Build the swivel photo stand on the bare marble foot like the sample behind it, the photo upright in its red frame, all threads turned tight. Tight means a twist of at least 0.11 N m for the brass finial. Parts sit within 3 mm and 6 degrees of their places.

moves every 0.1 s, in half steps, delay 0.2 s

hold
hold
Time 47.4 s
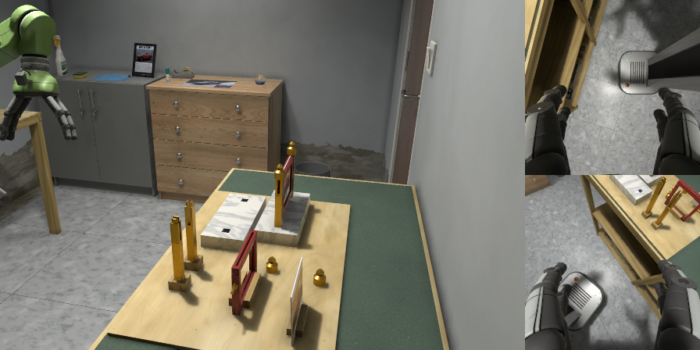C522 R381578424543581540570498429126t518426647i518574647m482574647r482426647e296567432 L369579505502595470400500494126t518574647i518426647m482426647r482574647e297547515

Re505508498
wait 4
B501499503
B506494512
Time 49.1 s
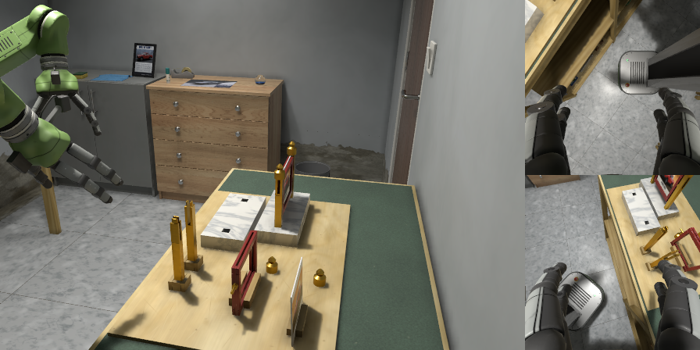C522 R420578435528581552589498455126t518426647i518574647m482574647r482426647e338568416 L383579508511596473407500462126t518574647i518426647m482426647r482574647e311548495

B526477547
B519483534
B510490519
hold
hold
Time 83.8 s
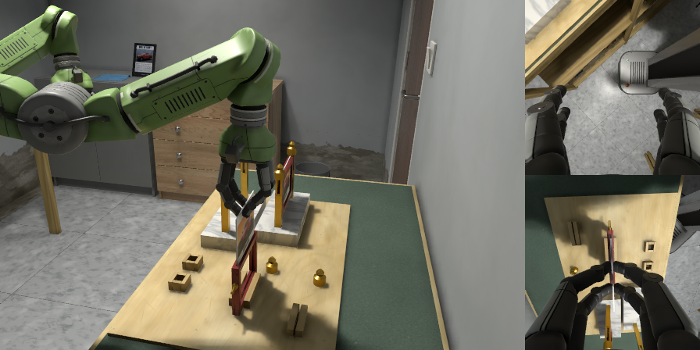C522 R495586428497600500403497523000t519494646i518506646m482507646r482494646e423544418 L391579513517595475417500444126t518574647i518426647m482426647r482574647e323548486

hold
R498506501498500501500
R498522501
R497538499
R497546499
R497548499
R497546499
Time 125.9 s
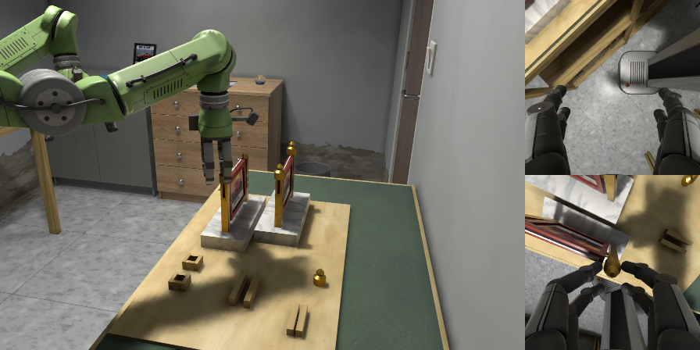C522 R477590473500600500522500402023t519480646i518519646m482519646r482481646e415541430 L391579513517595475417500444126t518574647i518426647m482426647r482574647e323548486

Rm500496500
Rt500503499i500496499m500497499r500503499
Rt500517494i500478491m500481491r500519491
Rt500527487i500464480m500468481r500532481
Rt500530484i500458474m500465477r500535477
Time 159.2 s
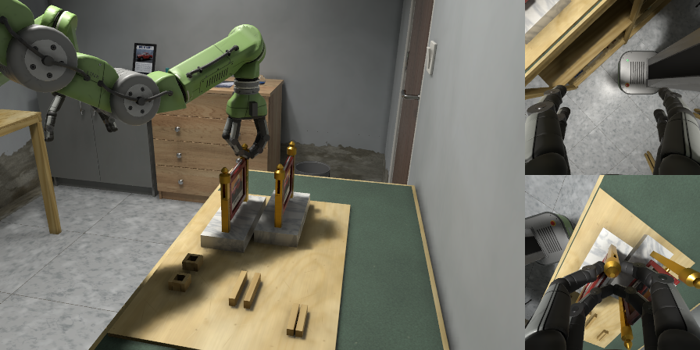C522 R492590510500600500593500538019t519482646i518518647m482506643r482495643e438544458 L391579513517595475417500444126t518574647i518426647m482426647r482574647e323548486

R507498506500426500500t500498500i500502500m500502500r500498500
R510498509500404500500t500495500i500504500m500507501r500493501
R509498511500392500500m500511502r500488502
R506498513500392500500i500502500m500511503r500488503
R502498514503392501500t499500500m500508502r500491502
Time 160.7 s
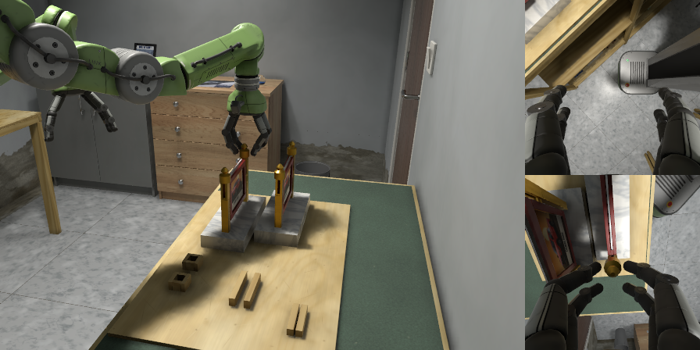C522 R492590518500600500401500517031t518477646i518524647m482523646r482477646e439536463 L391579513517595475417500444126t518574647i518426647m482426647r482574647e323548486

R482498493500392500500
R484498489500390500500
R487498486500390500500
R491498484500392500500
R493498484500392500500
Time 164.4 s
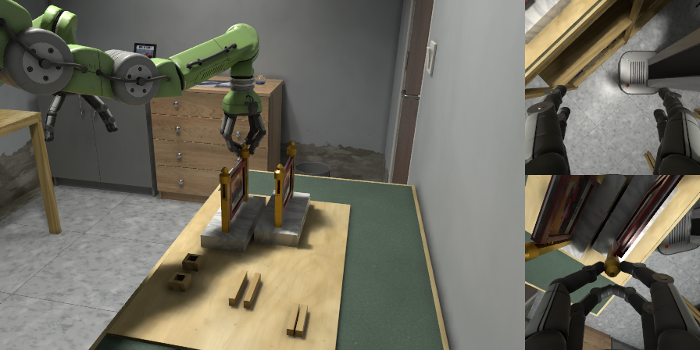C522 R489590518499600500405499470018t519483646i518517646m482505642r482496642e437536462 L391579513517595475417500444126t518574647i518426647m482426647r482574647e323548486

R515498494500608500500
R511498491499608498500
R510496487499608498500
R508498483500610500500
R505498482500606500500
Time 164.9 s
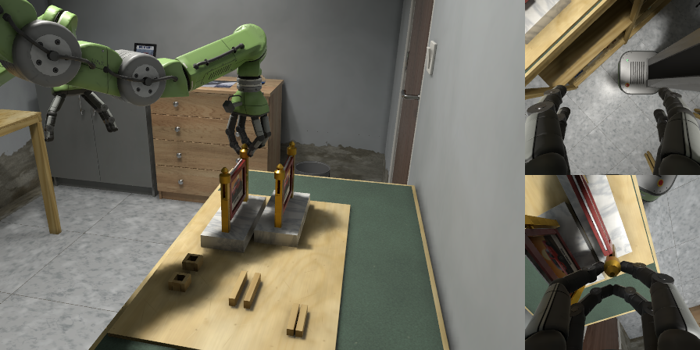C522 R494590517500600500423500564018t519483646i518517646m482505642r482496642e440537462 L391579513517595475417500444126t518574647i518426647m482426647r482574647e323548486

R502496484500588500500
R500496489500564500500
R498498495500534500500
R498496496500512500500
hold
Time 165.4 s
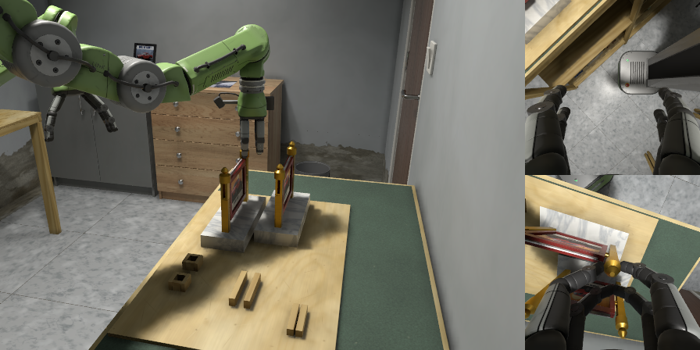C522 R495590514500600500496500600018t519483646i518517646m482505642r482496642e440539461 L391579513517595475417500444126t518574647i518426647m482426647r482574647e323548486

hold
hold
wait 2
R497494497
Ri501458474
Ri501458474
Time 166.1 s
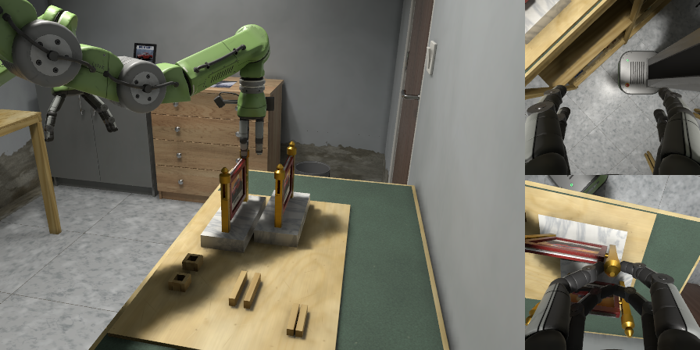C522 R495590514500600500501500600018t519483646i518517646m482505642r482496642e440539460 L391579513517595475417500444126t518574647i518426647m482426647r482574647e323548486

Ri501458474
Ri501458474
R498496496500508500500i502458474
R498496496500520500500i502458474
R498496495501528502500i502458474
R497496493501532502500i502458474
R497496493500532500500i502458474
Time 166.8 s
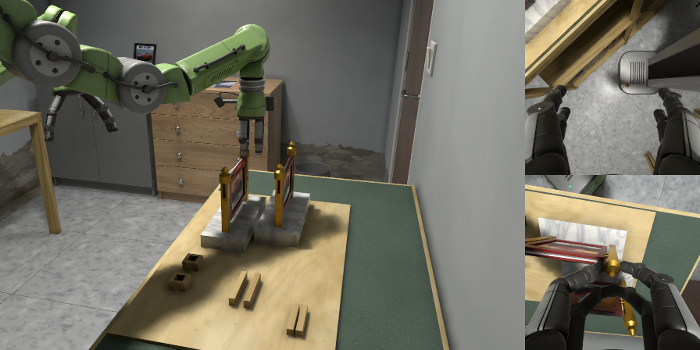C522 R495590513500600500505500600018t519483646i518517646m482505642r482496642e440540460 L391579513517595475417500444126t518574647i518426647m482426647r482574647e323548486

R497496493500534500500i502458474
R497496493500534500500i502458474
R497496493500532500500i502458474
R497496493500532500500i502458474
R495496493500534500500i502458474
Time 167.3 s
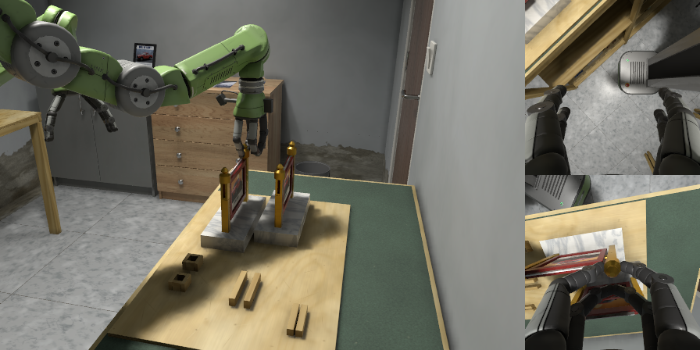C522 R495590512500600500536500593018t518483646i518517646m482505642r482496642e440541459 L391579513517595475417500444126t518574647i518426647m482426647r482574647e323548486

R495496493500534500500i502458474
R495496493500532500500i502458474
R495496493500532500500i502458474
R495496493501534502500i502458474
R496496495501526502500i502458474
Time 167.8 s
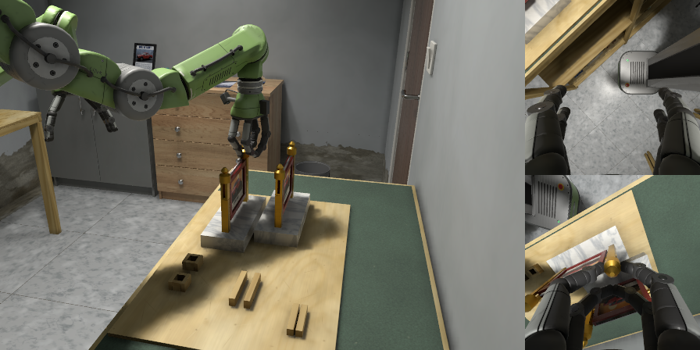C522 R494590511500600500562500579018t518483646i518517646m482505642r482496642e439542459 L391579513517595475417500444126t518574647i518426647m482426647r482574647e323548486

R497496497500514500500i502458474
Ri502458474
Ri502458474
Ri502458474
Ri502458474
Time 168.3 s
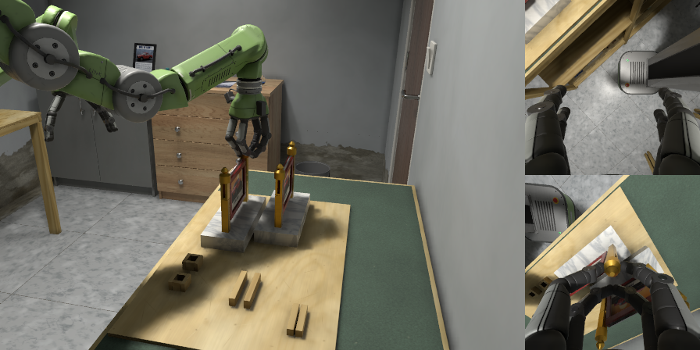C522 R494590510500600500575500567018t517483646i518517646m482505642r482496642e439543458 L391579513517595475417500444126t518574647i518426647m482426647r482574647e323548486

Ri502458474
R497496497500506500500i502458474
R496496495500518500500i502458474
R496496495500520500500i502458474
Ri501458474
Ri501458474
Ri501458474
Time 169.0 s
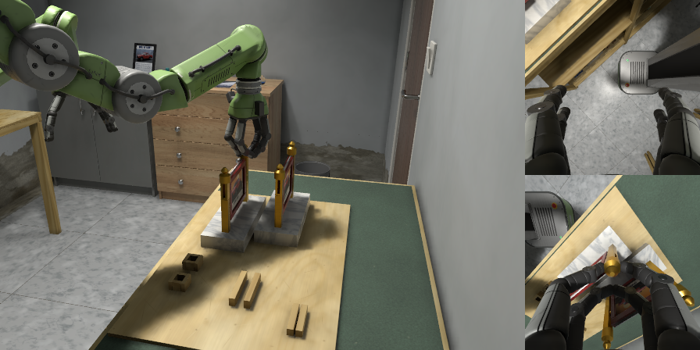C522 R493590510500600500580500560018t517483646i518517646m482505642r482496642e438543458 L391579513517595475417500444126t518574647i518426647m482426647r482574647e323548486

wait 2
Rt501516494i501476490m500484492r500516492
Rt500501500i500499500m500499500r500501500
Rt500499500i500501500m500501500r500499500
Rt500499500i500501500
Rt500499499i500501499m500501499r500499499
Rt500498499i500501499m500502499r500498499
Rt501495500i500504500m500510502r500489502
Ri500504500m500512503r500487503
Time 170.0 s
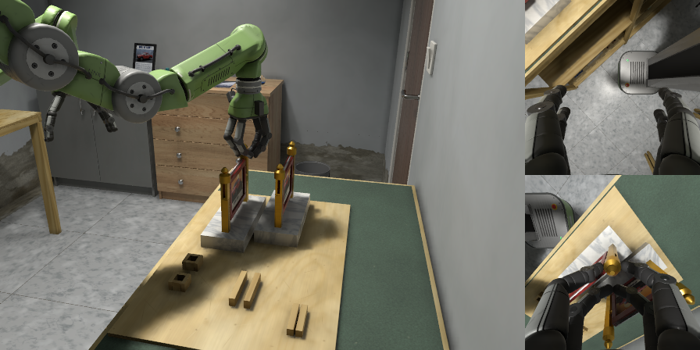C522 R493590510500600500581500559023t517481646i518520647m482508642r482493643e439543458 L391579513517595475417500444126t518574647i518426647m482426647r482574647e323548486

Rt501498501i500502501m500512504r500488504
Ri500501500r500492502
Rm500505501
Rr500497501
hold
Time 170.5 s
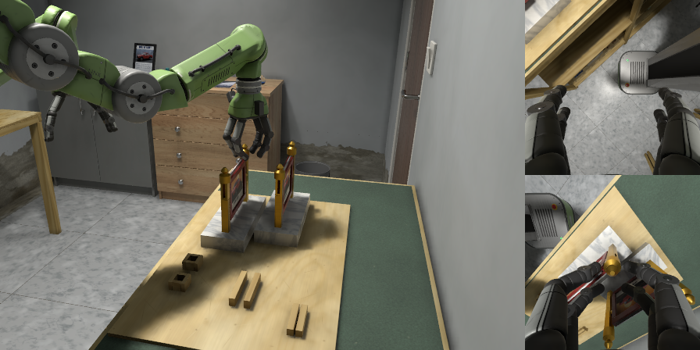C522 R493590510500600500581500559031t518477647i518524647m482521646r482479646e439543458 L391579513517595475417500444126t518574647i518426647m482426647r482574647e323548486

hold
Rm500500501
hold
hold
R499500498
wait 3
R497476499t500497500i500502500m500503500r500498500
R494456496502500499500
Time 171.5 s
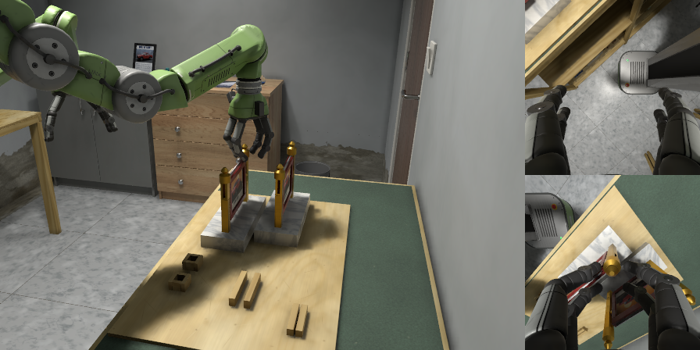C522 R493590510500600500581500559031t518477647i518524646m482523647r482476647e439543458 L391579513517595475417500444126t518574647i518426647m482426647r482574647e323548486

R485446485507500495500t500492500i500508500m500508500r500492500
R472450471510500489500t500488500i500512500m500512500r500488500
R454454455518500481500t500485500i500516500m500516500r500484500
R437458440526500474500t500483500i500518500m500518500r500482500
R429460433527500471500t500483500i500519500m500519500r500481500e411564417 Le503502501
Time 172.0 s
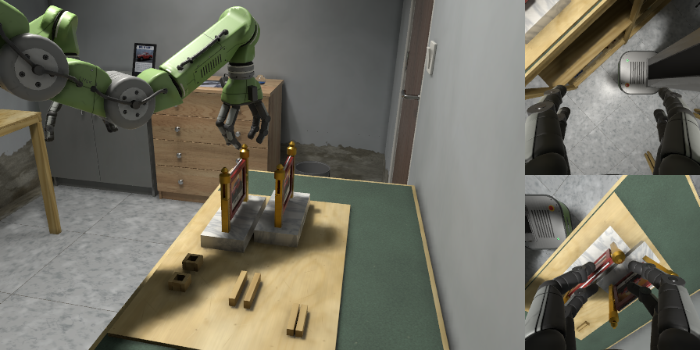C522 R491580507504600504581494559046t518468647i518530647m482530647r482470647e436545455 L391579513517595475417500444126t518574647i518426647m482426647r482574647e323548486

R432460434526502474500t500482500i500519500m500519500r500481500
R445468450521500478500t500481499i500519499m500518499r500481499
R463482466513500485500t500484500i500518500m500518499r500482499
R482492484506500493500t500488500i500516499m500516499r500484499
R495498493i500509500
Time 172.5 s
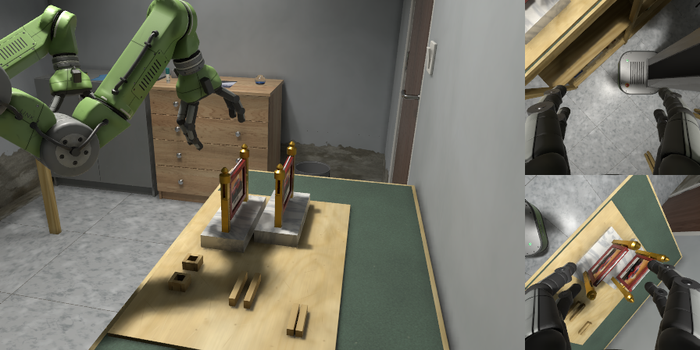C522 R475569492529592528575460553108t518437647i518561647m482561647r482439647e415561436 L391579513517595475417500444126t518574647i518426647m482426647r482574647e323548486

Rt500494500i500504500
Rt500497499
hold
hold
hold
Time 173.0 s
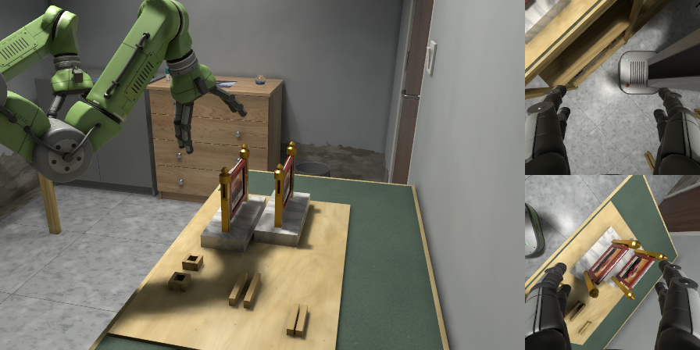C522 R474569491530591529574459552126t518426646i518574646m482574646r482426646e412563433 L391579513517595475417500444126t518574647i518426647m482426647r482574647e323548486

hold
hold
hold
hold
hold
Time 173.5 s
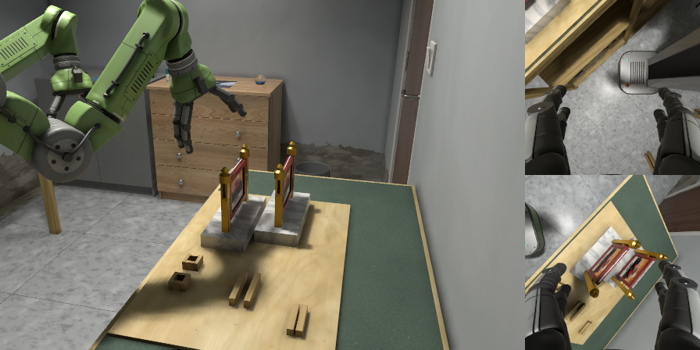C522 R474569491530591529574459553126t518426646i518574647m482574646r482426646e412562433 L391579513517595475417500444126t518574647i518426647m482426647r482574647e323548486

hold
hold
hold
hold
hold
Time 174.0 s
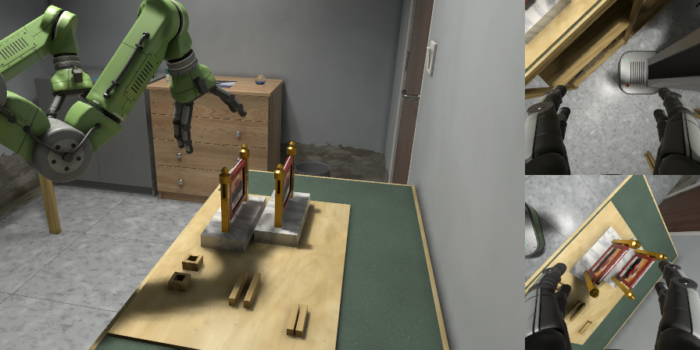C522 R474569491530591529574459552126t518426646i518574647m482574646r482426646e412562433 L391579513517595475417500444126t518574647i518426647m482426647r482574647e323548486

done
